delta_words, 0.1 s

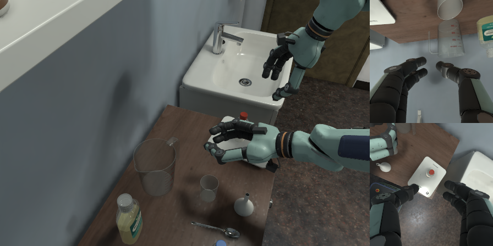R 262 498 663, -30 94 13, -3 -15 99, 59, tips 0 -42 176, 15 40 178, -15 40 178. L 87 578 514, -78 44 45, -50 0 -87, 21, tips 0 22 177, 15 -21 178, -15 -21 178. Camera 774, 1 71 71, 100 -1 0

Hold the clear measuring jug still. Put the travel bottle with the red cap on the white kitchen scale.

done
